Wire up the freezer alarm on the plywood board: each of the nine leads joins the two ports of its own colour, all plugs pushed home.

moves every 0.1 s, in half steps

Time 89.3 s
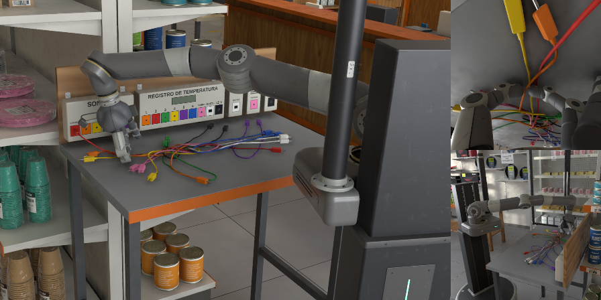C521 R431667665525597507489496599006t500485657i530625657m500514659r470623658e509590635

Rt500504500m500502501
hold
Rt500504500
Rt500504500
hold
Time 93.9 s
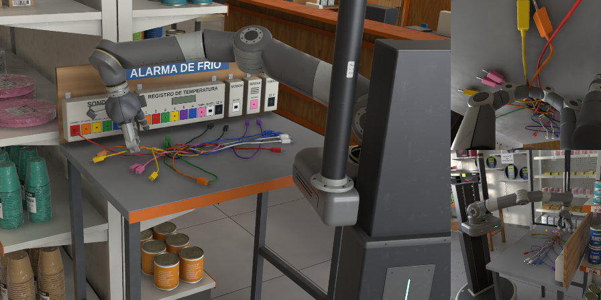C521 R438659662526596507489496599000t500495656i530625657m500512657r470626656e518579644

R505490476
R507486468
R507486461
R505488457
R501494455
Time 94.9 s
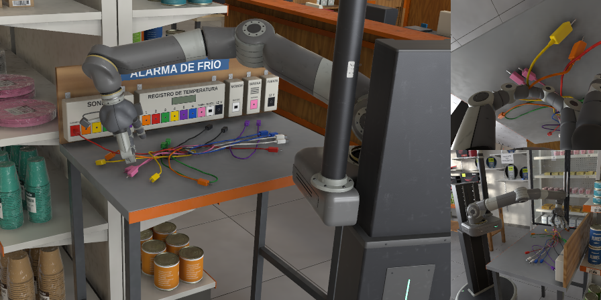C521 R438658640525596507489496599000t500495656i530625657m500512657r470626656e518575643

R495518468
R496518474
R498512480
R497506488
R500502496
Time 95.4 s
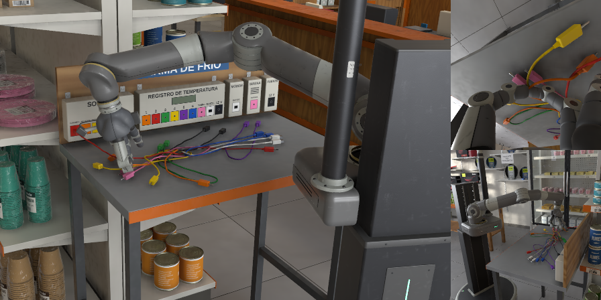C521 R437662634525597506489497599000t500495656i530625657m500512657r470626656e516577642

hold
R500500500
hold
hold
hold
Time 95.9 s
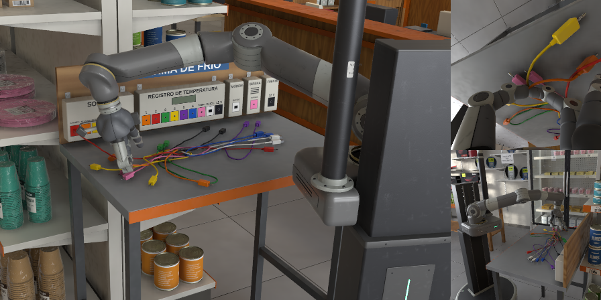C521 R437662634525597506489497599000t500495656i530625657m500512657r470626656e516577642

hold
hold
hold
hold
hold
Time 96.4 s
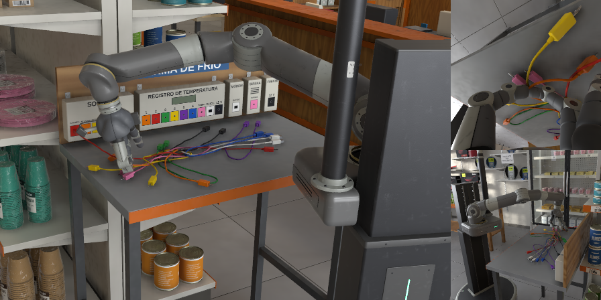C521 R437662634525597506489497599000t500495656i530625657m500512657r470626656e516577642

hold
Rt500487501i500500499m500506503r500499501
Rt500473501m500516503
Rt500470501i500502498m500519503
Rt500481500i500503497
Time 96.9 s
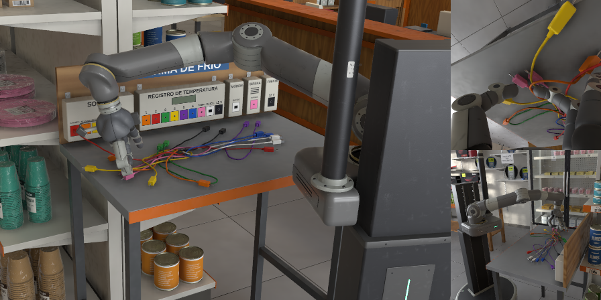C521 R437662634525597506489497599032t500471658i530621660m500526660r470625657e516577642

Rt500497500i500503497m500502500
Rt500504500i500504496m500497499
Rt500505501
hold
Rm500499500
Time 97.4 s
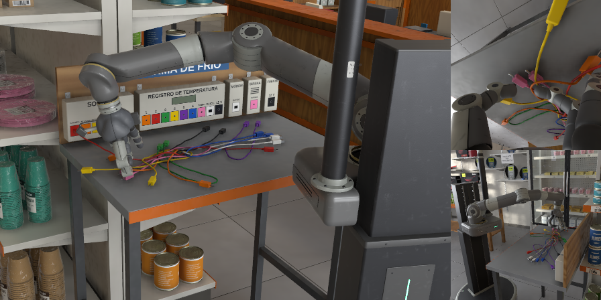C521 R437662634525597506489497599030t500472658i530621660m500525660r470625657e516577642

Rt500501500
hold
hold
hold
R502496499
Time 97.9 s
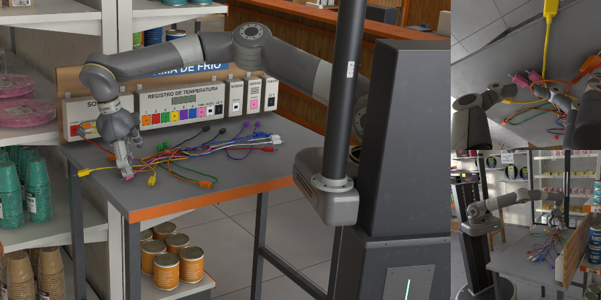C521 R437662634525597506489497599029t500473658i530621660m500525660r470625657e516577642

R502492499
R500486500
R500478500
R500464500e502486496
R501454502502494499500e502480492
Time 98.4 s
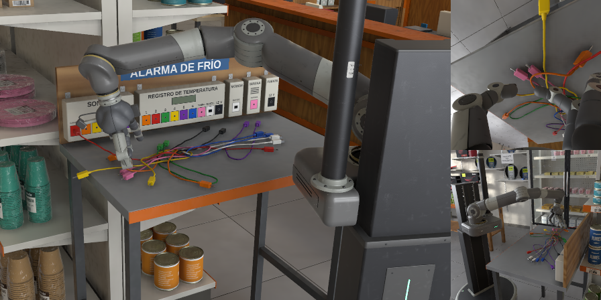C521 R437655634525597506488497599029t500473658i530621660m500525660r470625657e517574641

R500450507501482497500e498474485
R495456512501466495500e494474478
R493472516502450492500
R491484520504436491500
R491492524507428491500
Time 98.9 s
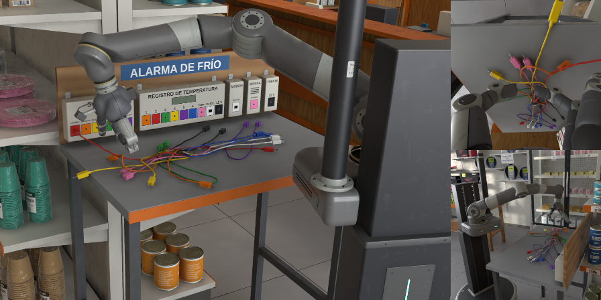C521 R435647639525595520445496584029t500473658i530621660m500525660r470625657e516567635

R492494526508422493500e508480498
R492498526508420493500e517480509
R490498527510422494500e523476514
R490496527511422496500e531472521
R491496524511422498500e541470529
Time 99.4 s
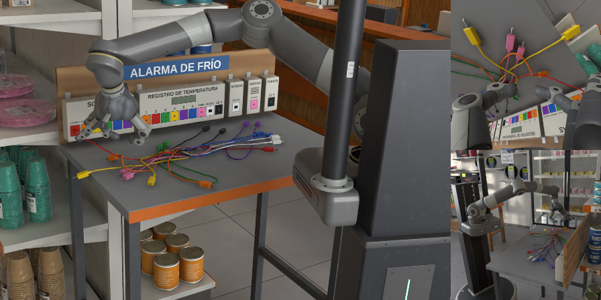C521 R432646647506591542402496521029t500473658i530621660m500525660r470625657e521561638

R492496526509422499500e550474538
R492496526510426501500e552478541
R494498522508434502500e552484541
R494498517507446503500e547488535
R495498512504464502500e534494526
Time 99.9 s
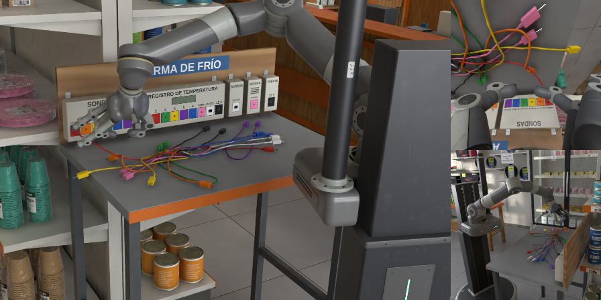C521 R429645652477587544409497459029t500473658i530621660m500525660r470625657e534555648

R498500508503480501500e519500517
R499500503501492502500
hold
R502500499500500500500
hold
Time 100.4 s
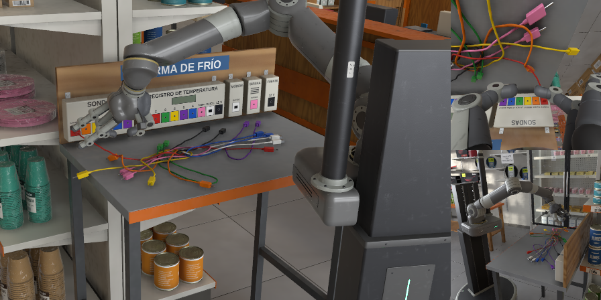C521 R429645653474586543411496454029t500473658i530621660m500525660r470625657e537555651

R499504498500504500500t500504500i500504497m500495500
R501512497500512500500
R500526493500520500500t500504500m500495500
R500540488500532500500t500504500
R502546487500534500500t500500499m500498499
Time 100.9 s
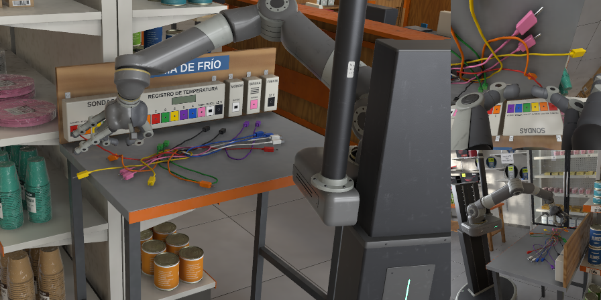C521 R429652651483587547404496472018t500478658i530625657m500519660r470625657e531558647

R501544490500526500500t500505497i500495504m500490496r500495504
R501536495500516500500t500500499i500499500m500498499r500500501
R501530497t500505498i500496503m500493497r500496503e487522501
R502524499t500500501i500503497m500505502r500503498e494518506
R501516502500500500500i500503498e498510504
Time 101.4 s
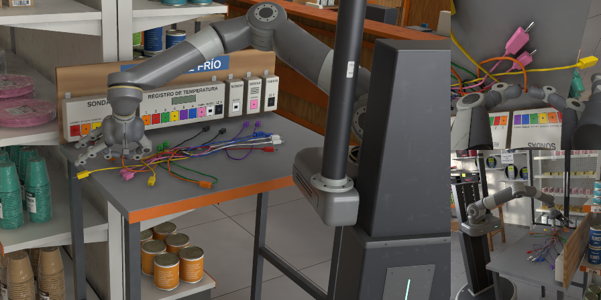C521 R430661650488587549402496482012t500480657i530622658m500515658r470624658e525564645

R500508500m500505503
Rt500499501
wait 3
Rt500504500m500497500
Rt500506500m500495500
Rm500495500
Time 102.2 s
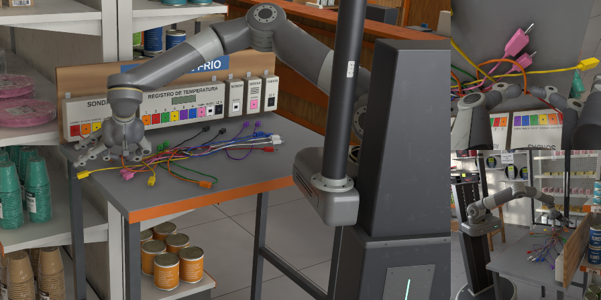C521 R430662650488587548402496482011t500482658i530625657m500516660r470624658e525565645

Rt500504500m500495500
Rt500503500m500495500
Rt500503500m500495500
Rt500504500m500495500
Rt500505500m500494500
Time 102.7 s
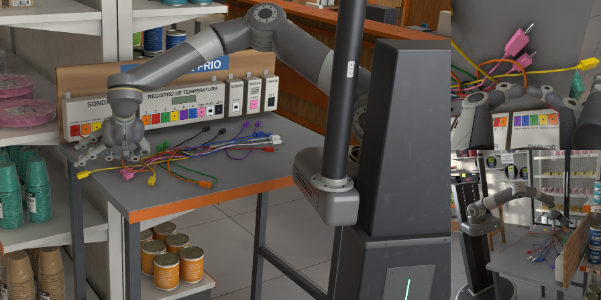C521 R430662650488587548402496482000t500486659i530625657m500510661r470624658e525565645

Rt500505499m500494499
Rt500504497m500494496
Rt500513491i500496504m500480486r500497502
Rt500520485i500493506m500469475r500494505
Rt500522483i500493506m500466471r500491507
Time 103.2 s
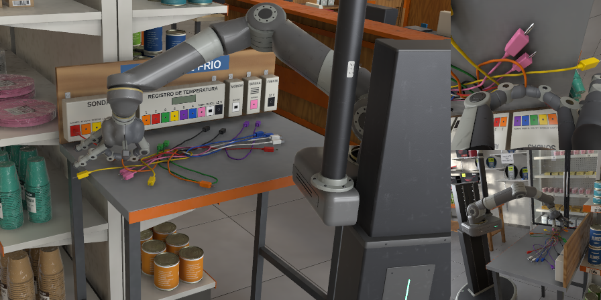C521 R430662650488587548402496482000t500490657i530621660m500506659r470618662e525565645

Ri500492506m500467472r500493505
Ri500492506m500467473r500495503
Ri500492506r500499501
Ri500492505r500501499
Ri500507495r500508494
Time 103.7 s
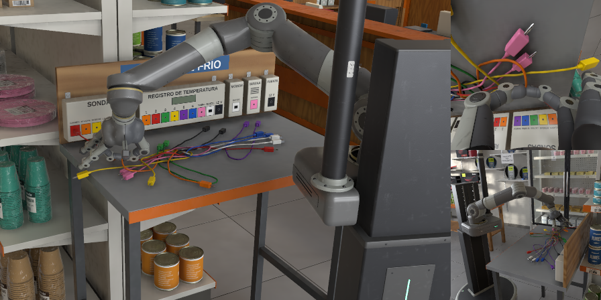C521 R430662650488587548402496482000t500490657i530609669m500507659r470606671e525565645

Ri500515488r500508494
Ri500516487
Rr500508494
Rr500508494
Rr500508494
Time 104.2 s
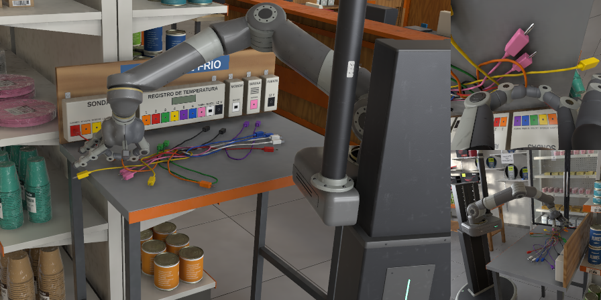C521 R430662650488587548402496482000t500490657i530623659m500507659r470610669e525565645

Rr500508494
Rr500508494
Rr500508494
Rr500508493
Rr500508492
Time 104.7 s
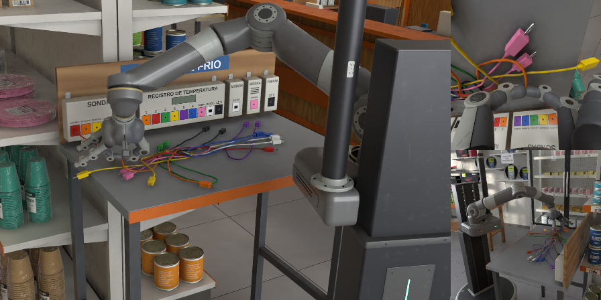C521 R430662650488587548402496482000t500490657i530623658m500507659r470619662e525565645

Rr500508493
hold
hold
R504500502
R510500506500498500500
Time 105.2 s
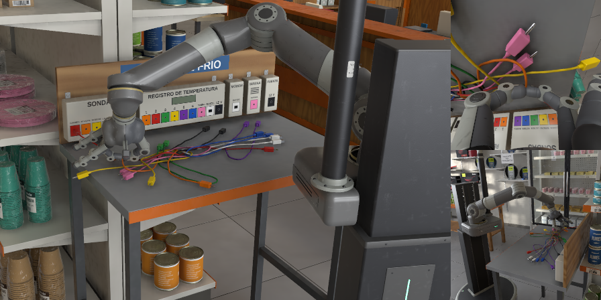C521 R430662651488587548402496482000t500490657i530624658m500507659r470626656e525564646

R517498513500496500500
R522498517500494500500
R525496518500492500500
R524494516500492500500
R519488512500494500500
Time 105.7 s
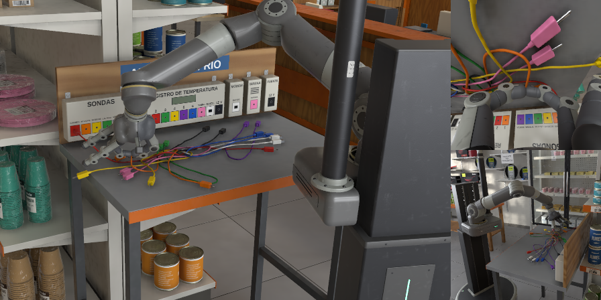C521 R436661655484586548403496475000t500490657i530624658m500507659r470626656e532561650

R516482507500494500500
R511474503500492500500
R507468496500492500500e522484506
R503468493500490500500
R498468492499488498500
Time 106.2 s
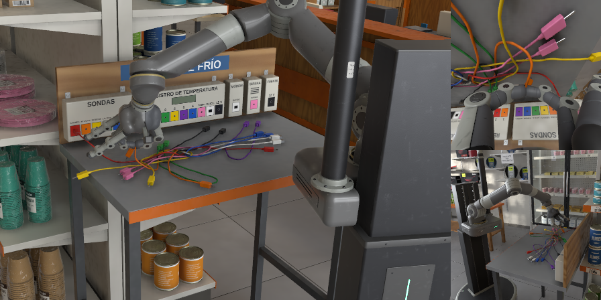C521 R438653654480586546406496467000t500490657i530624658m500507659r470626656e538556652

R496472493499488498500
R497482495500492500500
R499492498
hold
hold
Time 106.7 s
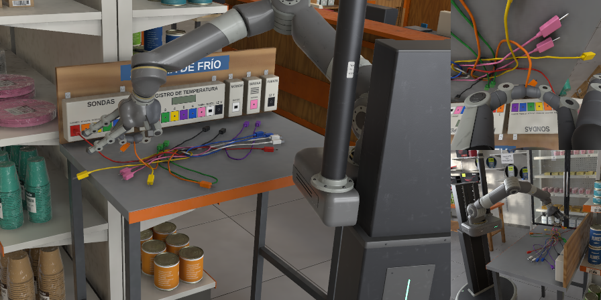C521 R437650653478587545408496462000t500490657i530624658m500507659r470626656e540554651

hold
hold
R491500493500492500500
R479502489500484500500
R466506483500474500500
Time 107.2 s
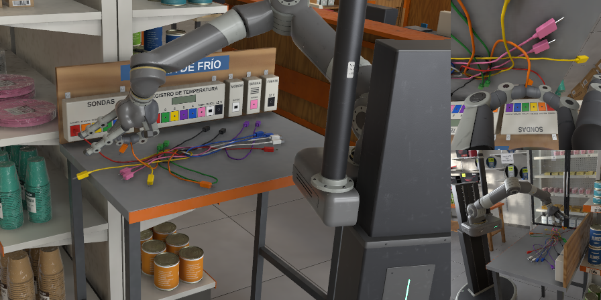C521 R434650652475587543411497454000t500490657i530624658m500507659r470626656e539554651

R456510477500466500500e491522508
R456512477500466500500e490526511
R463514480501470502500
R476520487499480503500
R490524492498490501500
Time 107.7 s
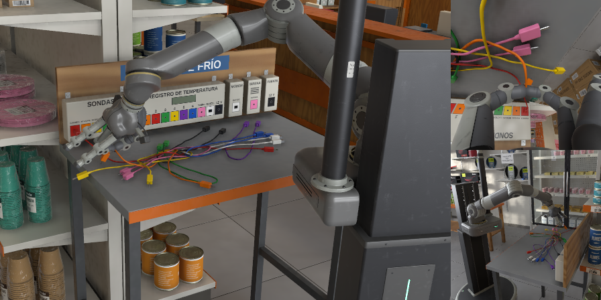C521 R424655646464587535426497433000t500490657i530624658m500507659r470626656e536560653

R502524496
R511524498
R515520498
R516520500
R516520500
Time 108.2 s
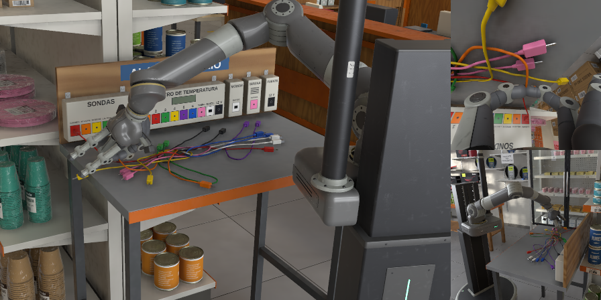C521 R427661646464587535426496433000t500490657i530624658m500507659r470626656e537562655

R514518501
R511514498
R508510498e503508505
Re503506505
R503500501
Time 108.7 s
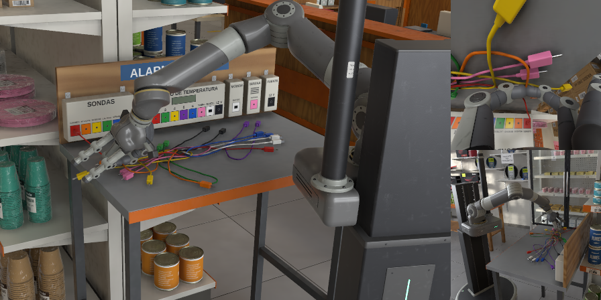C521 R429664646464587534426496433000t500490657i530624658m500507659r470626656e538564656

hold
hold
Rt500503498i500502498m500484490r500498501
R500500500t500485502m500516501
Rt500481502m500521500
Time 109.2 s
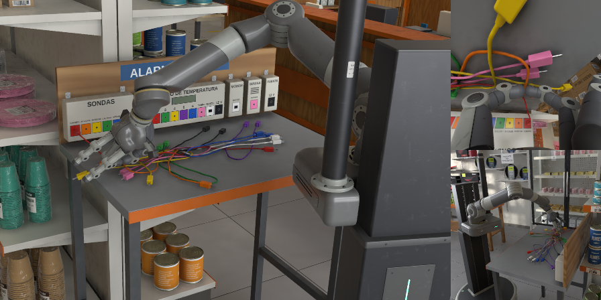C521 R429664646464587535426496433005t500483658i530624658m500512659r470624657e538563656

Rt500482500m500523500
Rt500493499m500509500r500501500
Rt500501499m500499500
Rt500504500i500502498m500495501
hold
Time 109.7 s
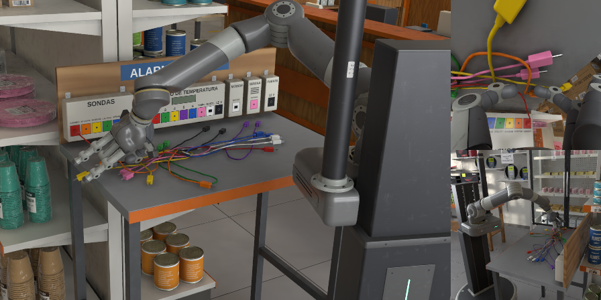C521 R429664646464587534426496433026t500475657i530623658m500523660r470625657e538563656

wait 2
Rm500499500
R500498500
R500494500
R500488500
R500480500
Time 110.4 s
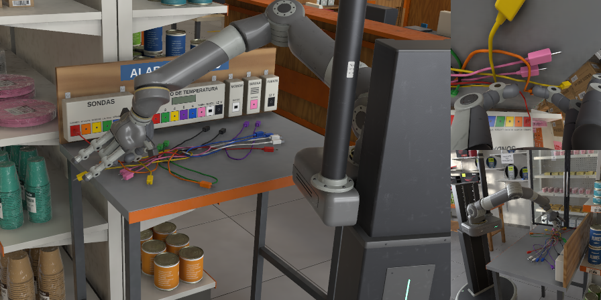C521 R429662646464587535426496432022t500476658i530623659m500522660r470625657e538563656

R500466500500496500500
R501456502500490500500
R500452504500476500500e533484513
R498456508500460500500e545494525
R495466512500448500500e551500530
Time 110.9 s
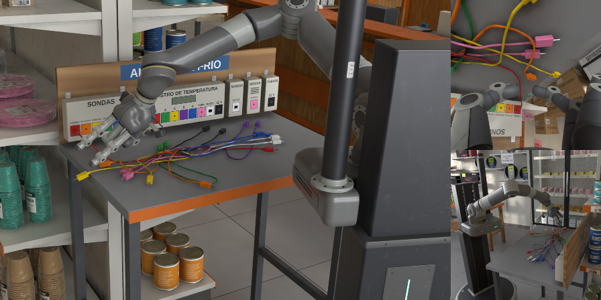C521 R429651646457587525445497417022t500476658i530623659m500522660r470625657e545558658

R494476513500438500500e548494522
R493482511498438501500e539490514
R493484511498444501500
R494488510498448501500
R496494509500460500500
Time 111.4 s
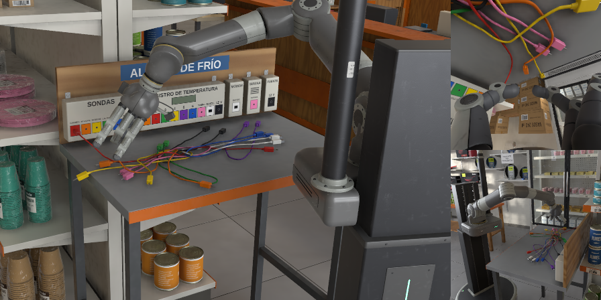C521 R427646649450587499495496400022t500476658i530623659m500522660r470625657e555560665

R496494505500474500500
R497496499500486500500
hold
hold
hold
R496512500500498496500
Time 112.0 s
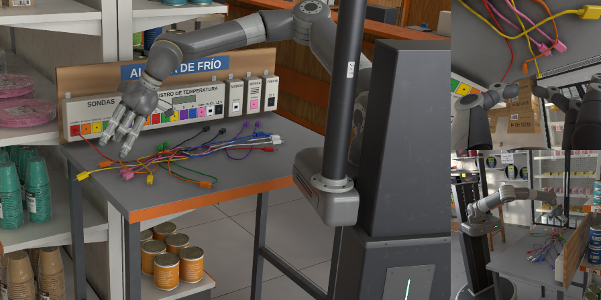C521 R426645649450587495505497400022t500476658i530623659m500522660r470625657e556564667

R488528500500494488500
R479544501502492480500
R476554498502490476500
R479554496501490478500
R487548498502494485500
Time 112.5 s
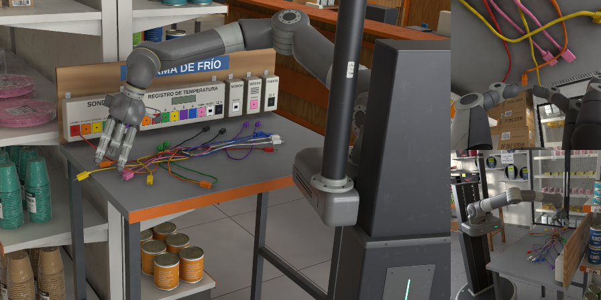C521 R422658649467594492512496401022t500476658i530623659m500522660r470625657e541571662

R496536500e475524494
R500526500
R501518502500500500500
R500512500
hold
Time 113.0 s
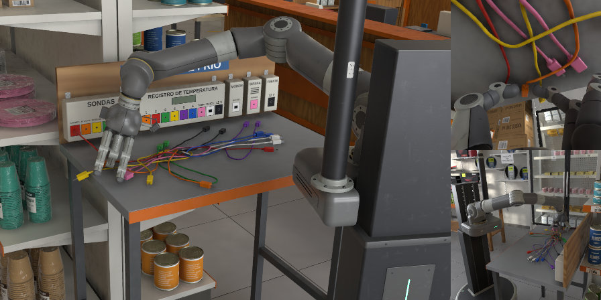C521 R421665649470595492513496401022t500476658i530623659m500522660r470625657e537575661

hold
hold
hold
Rt500504500i500502498m500496500
Rm500495500
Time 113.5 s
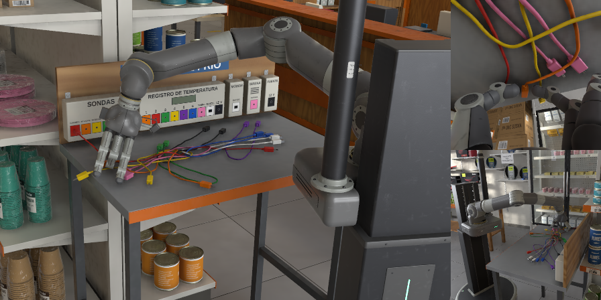C521 R421665649470595492513496401019t500477658i530623659m500520660r470625657e537575661

Rt500504500m500495500
Rt500504500m500495500
Rm500495500
Rt500504500m500495500
Rt500503498i500502498m500494497r500499501
